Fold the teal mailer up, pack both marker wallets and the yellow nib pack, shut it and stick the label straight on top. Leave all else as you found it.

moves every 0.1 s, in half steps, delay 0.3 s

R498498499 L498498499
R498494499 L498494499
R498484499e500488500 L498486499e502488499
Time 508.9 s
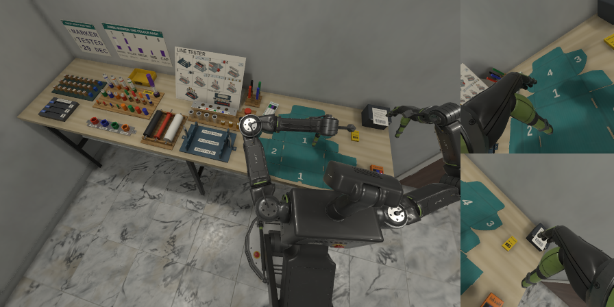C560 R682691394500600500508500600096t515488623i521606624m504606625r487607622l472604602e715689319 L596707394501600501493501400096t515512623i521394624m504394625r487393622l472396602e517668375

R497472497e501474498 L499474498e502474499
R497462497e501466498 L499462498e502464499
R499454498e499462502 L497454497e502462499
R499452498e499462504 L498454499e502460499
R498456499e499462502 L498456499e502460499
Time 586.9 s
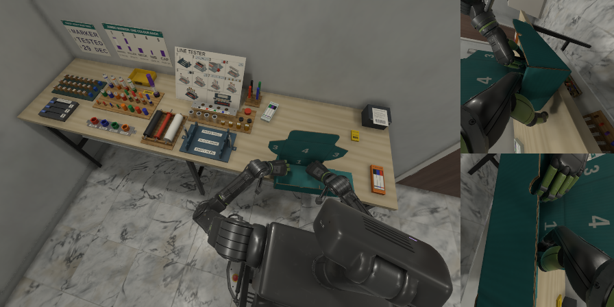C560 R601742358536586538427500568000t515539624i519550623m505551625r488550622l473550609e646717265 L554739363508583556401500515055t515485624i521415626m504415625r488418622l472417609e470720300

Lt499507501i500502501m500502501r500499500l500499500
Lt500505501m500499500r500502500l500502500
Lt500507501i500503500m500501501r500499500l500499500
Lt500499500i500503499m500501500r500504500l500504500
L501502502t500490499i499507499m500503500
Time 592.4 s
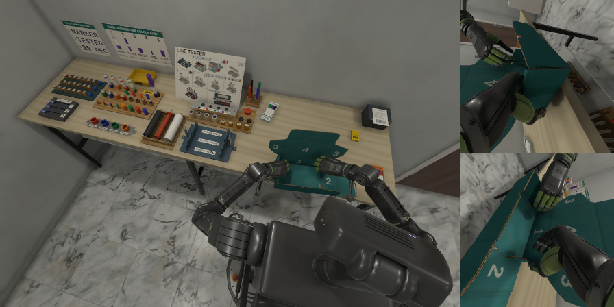C560 R606724355517588545405501532027t515526624i521567626m504567625r488568622l473570610e662701268 L554734364510576564401500515030t515476624i521430625m504431625r488430621l473428610e469720297

L529462493480500502500t500511500i500488500m500489500r500489500l500489500
L542480495473500502500t500516500i500484500m500484500r500486501l500486500
L553492496467500502500r500486500
L558496497465500502500t500508500r500493500
L553504496467502502500l500497499
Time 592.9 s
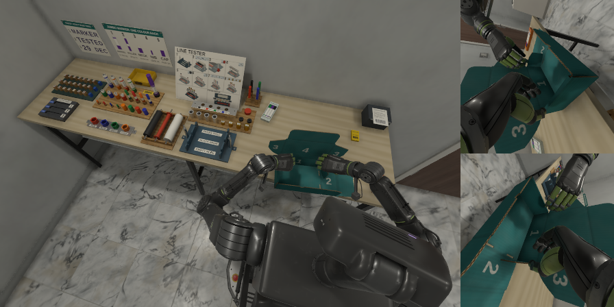C560 R607721355515588546404501529026t515526624i521567626m504567625r488568622l473570610e663700269 L558718361509581558401501515036t515479624i521427625m504427625r488427621l472425610e475718308

L542516495473502502500
L530534495482500501500l500498500
L516552497489500499500
L506566498496500499500
L500572500
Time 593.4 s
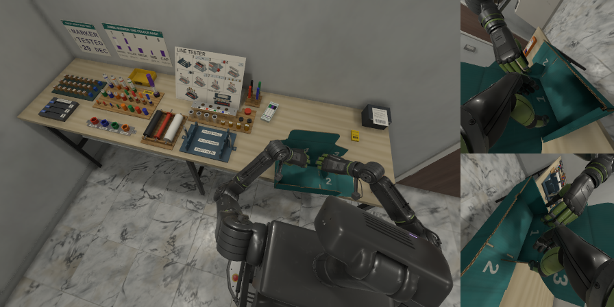C560 R607721355515588546404501529026t515526624i521567626m504567625r488568622l473570610e663700269 L572720360508595531401503516064t515493624i521414625m504414625r487413622l472412609e492715319

L498560499e496520472
L498530499
hold
hold
hold
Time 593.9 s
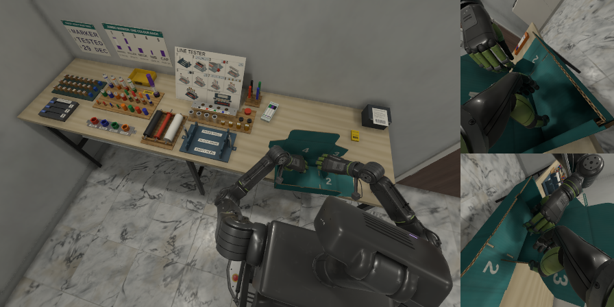C560 R607721355515588546404501529026t515526624i521567626m504567625r488568622l473570610e663700269 L574737359507596526401503515064t515493624i521414625m504414625r487413622l472411609e492719313

hold
hold
R497498497 L497496497
R496496495 L496496495
hold
L497498497
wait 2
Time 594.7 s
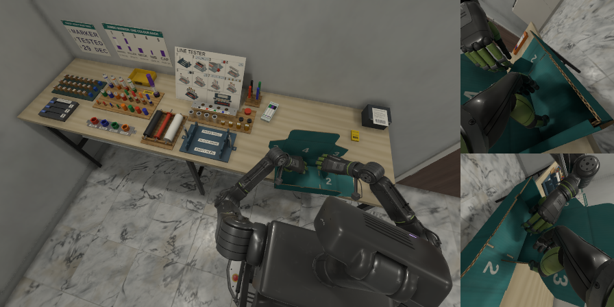C560 R607721355515588546404501529026t515526624i521567626m504567625r488568622l473570610e663700269 L574738359508596526401504515064t515493624i521414625m504414625r487413622l472411609e492720312

L510500493490498501500t500509500i500490500m500490500r500490500l500492497
L522502483480494504500t500510500
L529504479478494505500m500492500
L529504479478494505500e527490513
L527504479478494505500r500499500e517484522
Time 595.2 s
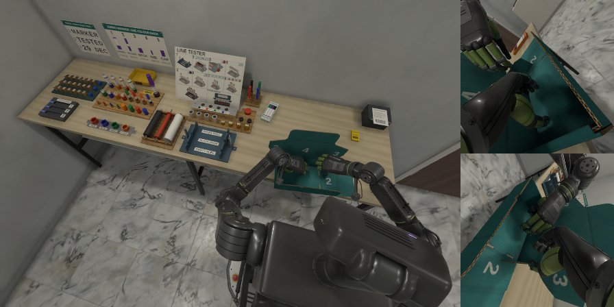C560 R607721355515588546404501529026t515526624i521567626m504567625r488568622l473570610e663700269 L576738358507598521401504514074t515498624i521408626m504409625r487408622l472407608e493720312

L524504482480494502500e511484522
L513502488488496502500e507490515
L502498493
L494498487500502500500
L491498478499506498500
